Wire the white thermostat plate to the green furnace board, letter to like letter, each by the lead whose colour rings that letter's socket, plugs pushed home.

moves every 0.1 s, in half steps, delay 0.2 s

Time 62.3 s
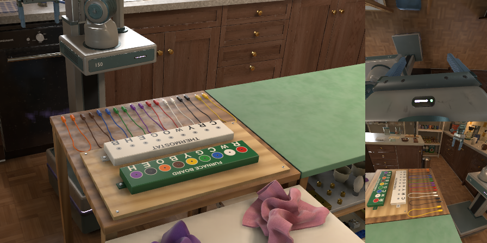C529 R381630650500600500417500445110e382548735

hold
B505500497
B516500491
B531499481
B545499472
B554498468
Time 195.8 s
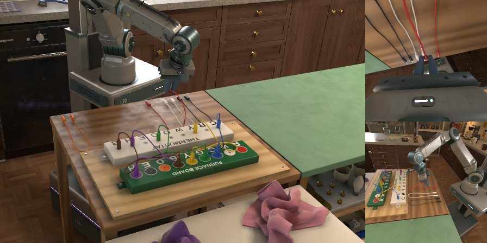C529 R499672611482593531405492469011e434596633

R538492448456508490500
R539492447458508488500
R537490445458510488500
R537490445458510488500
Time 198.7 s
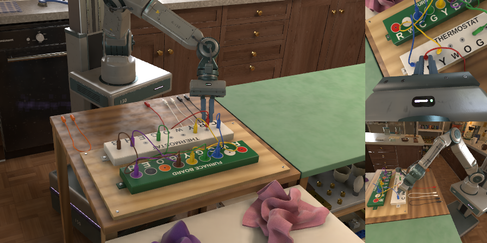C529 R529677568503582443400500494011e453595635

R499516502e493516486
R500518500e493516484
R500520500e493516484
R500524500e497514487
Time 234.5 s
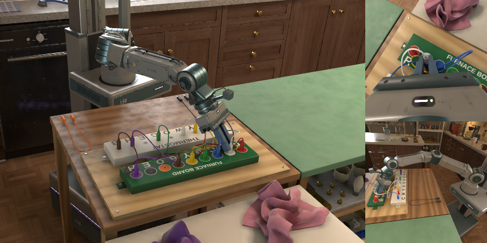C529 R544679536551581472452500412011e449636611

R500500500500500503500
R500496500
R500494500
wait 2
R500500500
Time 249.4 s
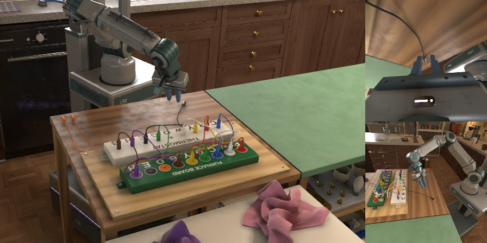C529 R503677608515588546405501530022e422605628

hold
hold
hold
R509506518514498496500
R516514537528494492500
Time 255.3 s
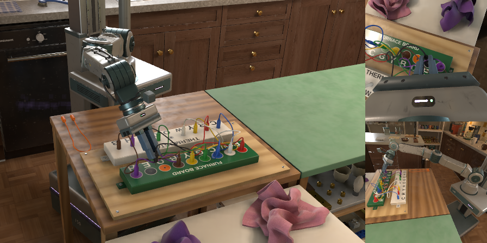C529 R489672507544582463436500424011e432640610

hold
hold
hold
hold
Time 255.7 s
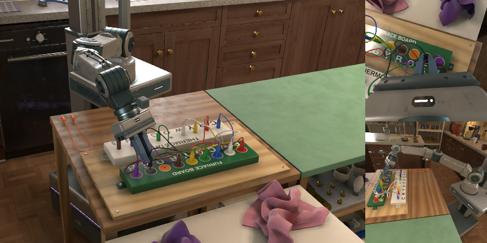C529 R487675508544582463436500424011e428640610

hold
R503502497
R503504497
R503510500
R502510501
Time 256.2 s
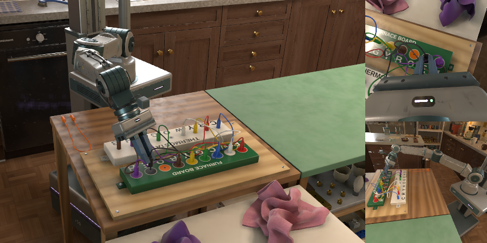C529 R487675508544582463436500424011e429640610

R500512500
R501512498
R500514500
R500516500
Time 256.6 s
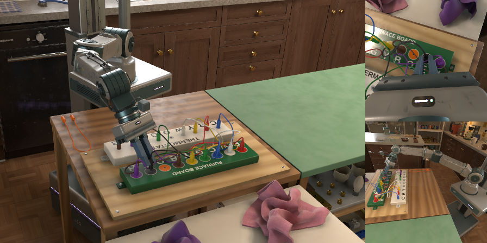C529 R487677508544582463436500424011e429641610

R501516498
R501520498
R501522498
R501524498
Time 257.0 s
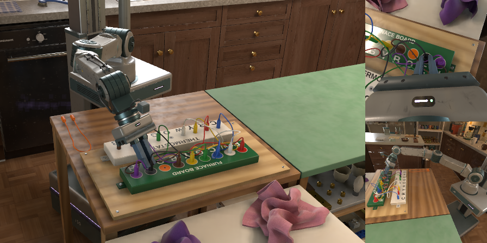C529 R487678508544582463436500424011e428642610

R501524498e499504502
R501528498e500506500
R501534498e503506500
R501504498502500501500e503500500
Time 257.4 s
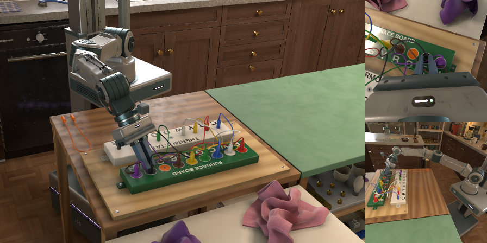C529 R487679508545581462436500424011e427642610

hold
hold
hold
hold
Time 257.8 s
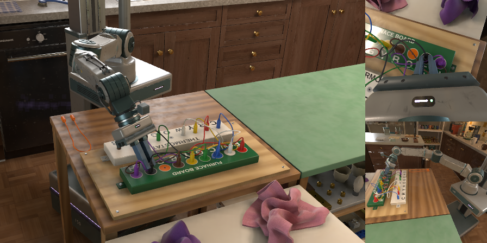C529 R488679508545581462436500424011e427642610

hold
R500500500502500501500
R500496500
hold
hold
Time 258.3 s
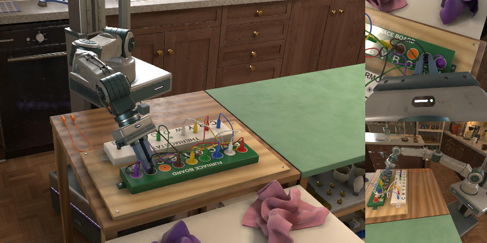C529 R488679508544582463436500424011e427641610

R500496500500500500511
hold
R502498501
hold
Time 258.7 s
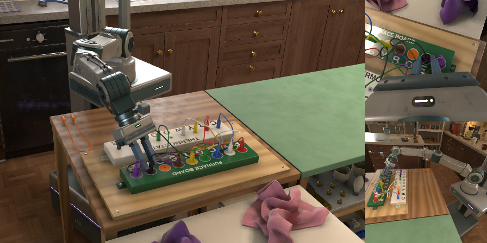C529 R488678508544582463436500424022e428641610

R493490505
R484472513
R474454522
R465440533
R449438549508502506500
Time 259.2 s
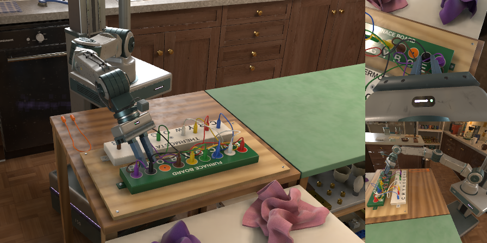C529 R486676509544582463435500424022e426639611

R434444570523508516500
R428462583532512524500
R423480590535514527500
R419496594537514528500
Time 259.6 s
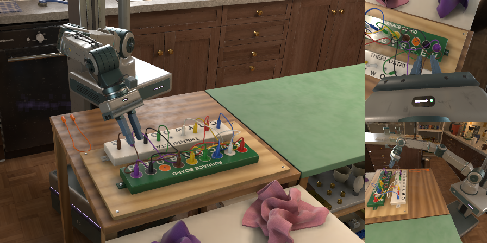C529 R475664520538587468433501426022e416629617

R420506597538514529500
R421516596538514529500
R423526592538514529500
R423532592538514529500
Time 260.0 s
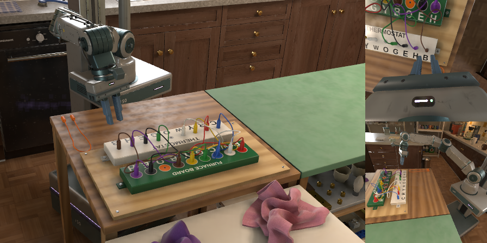C529 R458662540517598489425505434022e410619624

R423534592538514529500
R423534590537514528500
R429534586537512528500
R434530580534512525500e490484515
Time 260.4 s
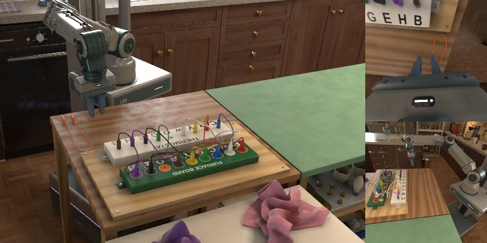C529 R442668559496599515417505444022e404615629

R443526569529512521500e496482515
R453522557522508518500e490490512
R464518543512504510500e484494513
R476510529506502505500
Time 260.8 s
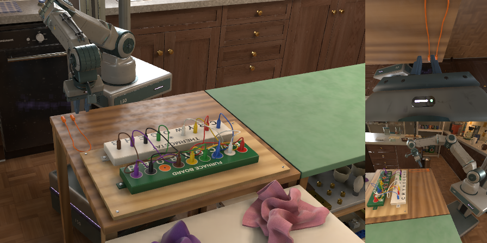C529 R427675577481590538412501453022e401612632

R489504514
hold
hold
hold
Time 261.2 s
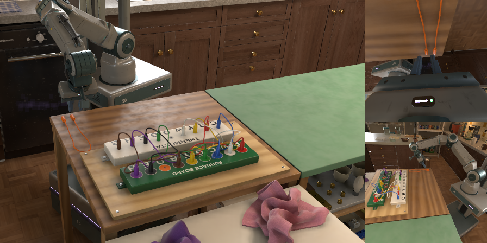C529 R422678583477587544411500455022e398611635

hold
R493510515515500507500e515502489
R486520530528500513500e528506479
R484526531533500517500e526518472
R484528531531500516500e517530470
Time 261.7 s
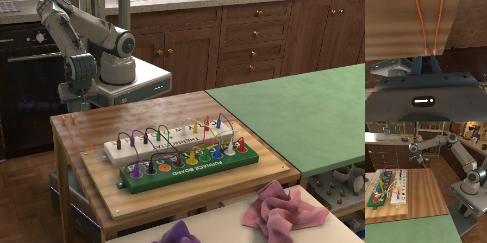C529 R420679585474582550411500455022e399611634

R487536525527500512500
R490540518519500511500
R495536512511500506500
R498528506
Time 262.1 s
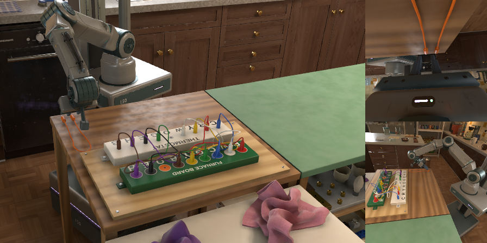C529 R417687592466566567411500455022e403618627

R497514503
hold
hold
R500504500500500500478
hold
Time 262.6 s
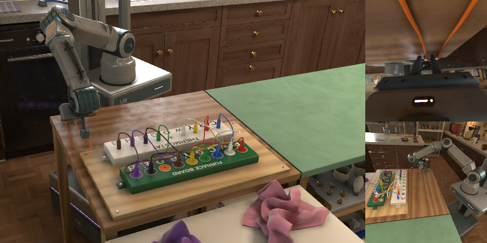C529 R417691592465564569411500455022e403620626

hold
R499504502
R499490502
R500468500
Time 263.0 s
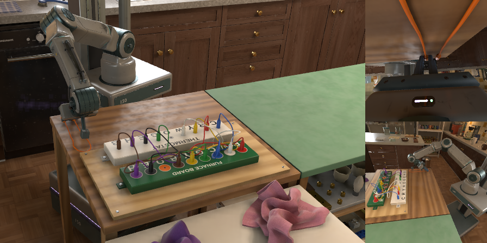C529 R417691592465564569411500455010e403620626

R507444498491500495500e506456521
R520432491478500489500e505438535
R537436484469500484500e502438541
R556452476463500482500
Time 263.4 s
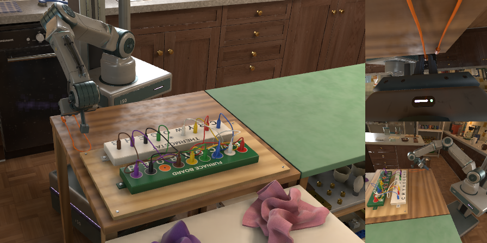C529 R417684592466566567411500455010e403616628

R568470471461502481500
R574482467460502480500
R575490466458500478500
R576492464460500480500
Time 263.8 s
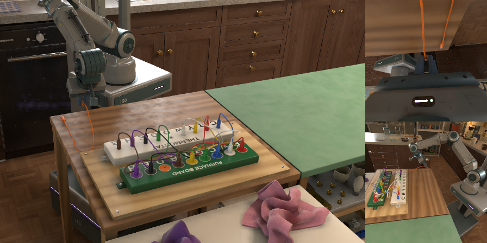C529 R430673587478587544410499455010e404603637

R578492466460500480500
R575492466460500480500
R575490466458500478500
R576490464458500478500
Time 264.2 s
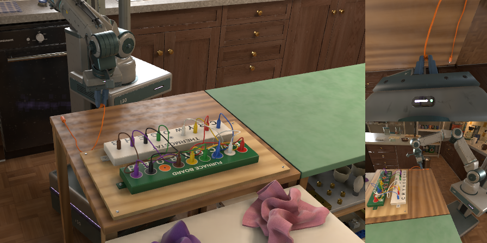C529 R447672579492598516411500455010e404597643

R576492464460500480500
R575492466460500480500
R573492465458502481500
R576492464457502480500
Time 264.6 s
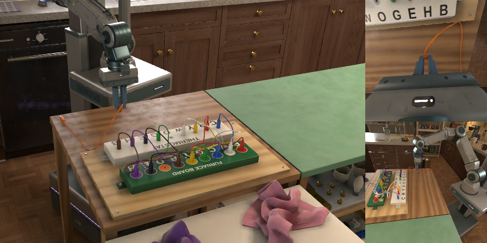C529 R462670573505599490411500455010e405594646

R577492463457500480500
R576492464460500480500
R576492464464500483500
R579496464472500487500
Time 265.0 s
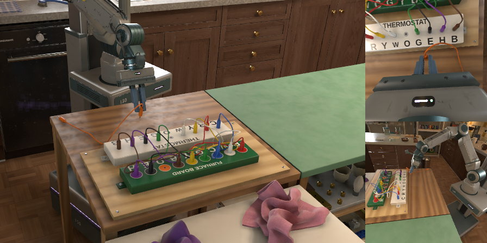C529 R478668565519590460410500456010e409590649

R572508466482500490500
R558524468
R539532472497500500500
R521534481
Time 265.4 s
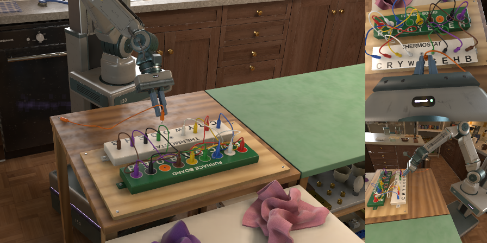C529 R495668558528577443410500456010e420587647

R508524491
R500512497
hold
hold
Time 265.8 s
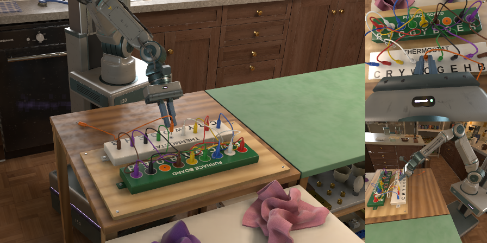C529 R501674554528577442410500456010e425591641

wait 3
R500502503
R499506504e506494505
R500510503
R502510501
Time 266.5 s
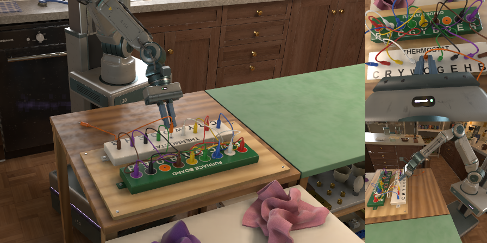C529 R500675554528577442410500456010e425591640

R500512500
R498510499
R500510500
R500514500
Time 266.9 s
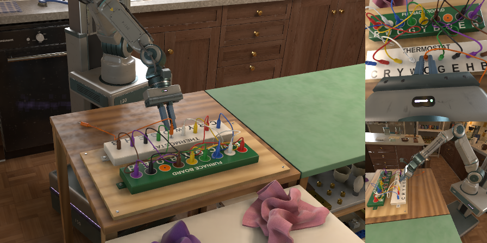C529 R500677555528577442410500456010e427590640

R500516500
R500516500
R500518500
R500522500
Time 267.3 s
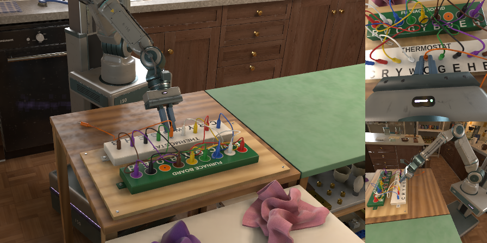C529 R500678555529576442410500456010e427591640

R498524499
R498524499
R500528500
R501502498500500500500
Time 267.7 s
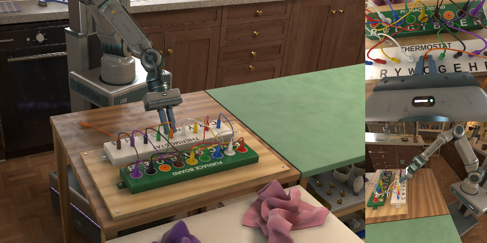C529 R500680555529576441410500456010e428591640

R500502500504500501500
hold
hold
R500502500
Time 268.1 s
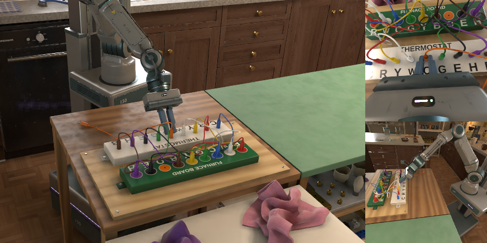C529 R500680554529576442410500456011e427591639

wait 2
R500500500502500501500
R500496500
R499494502
hold
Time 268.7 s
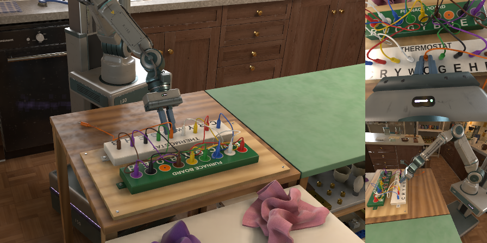C529 R500680554529576442410500456011e427591639

hold
R499498502
hold
hold
hold
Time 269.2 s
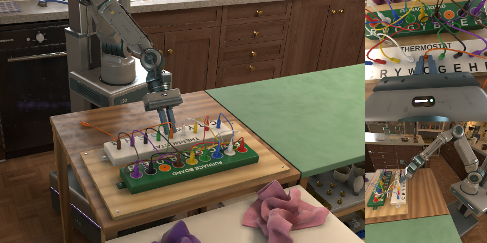C529 R500680554529577443410500456011e427591639

R500500500
hold
hold
hold
R500500500500500500511
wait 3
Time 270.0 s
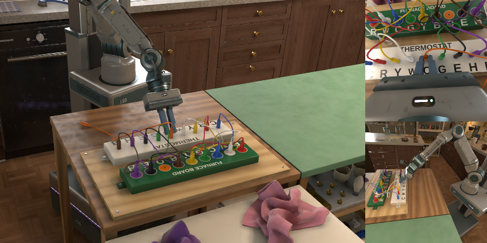C529 R500680554529577442410500456015e427591639

R499498502
R494486511
R489468522
R481452536503498503500
R470444543508494509500
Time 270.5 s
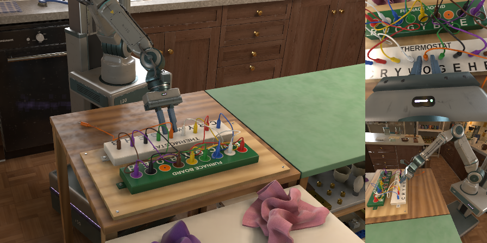C529 R500678556529577442410500456022e426589642

R459454544517490517500
R448468540526484524500
R438486531530478530500
R431502526531476531500
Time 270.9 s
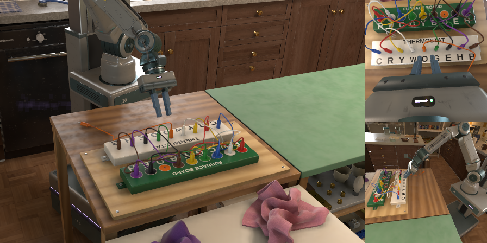C529 R492667565524583450413496451022e416587648

R427512523533478530500
R427516520531478531500
R426518517531478531500
R428520515531478531500
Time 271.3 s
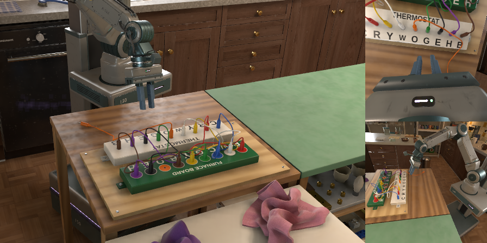C529 R479667569512595470423490437022e411591646

R428520515530480533500
R428518515530480533500
R429516517530478533500
R426518517530478533500
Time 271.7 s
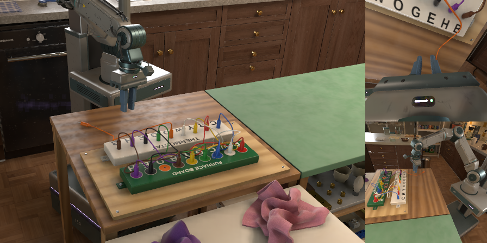C529 R463671573492599493436489424022e410596641

R428516515529480531500
R429516517530480530500
R436516515525484526500
R447514511516488518500
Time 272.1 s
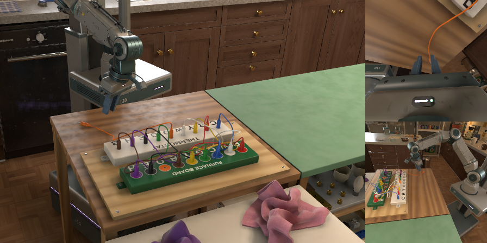C529 R448675576469594511452494413022e412600636

R465508508508494509500
hold
hold
hold
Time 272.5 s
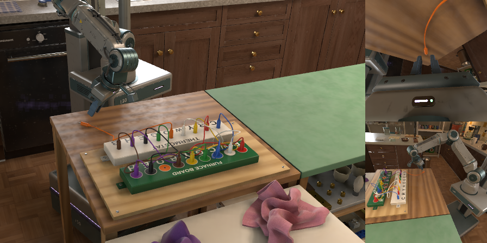C529 R436678579454587520460500408022e412602634

hold
R489510507506500515500
R478522511511498527500
R477530512514498533500
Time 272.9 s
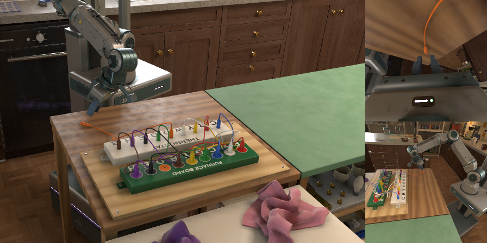C529 R436678579454587520460500408022e412602634

R477530512513498534500
R484534510513500529500
R489536507509500520500
R492534504504500511500
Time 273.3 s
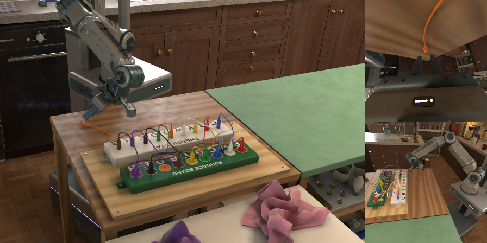C529 R431683581436572526462500408022e417607628

R495526503
R497514500
R500506500500500500500
R500502500
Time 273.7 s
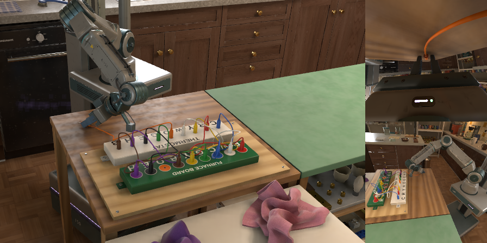C529 R429690582429564529461500408022e419612624

hold
hold
R500502500500500500478
hold
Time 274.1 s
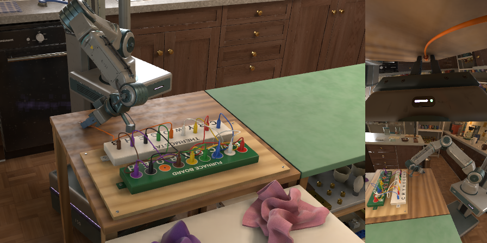C529 R429691582429564530461500408022e419613623

hold
hold
R500490500
R500468500
R505446497494504495500
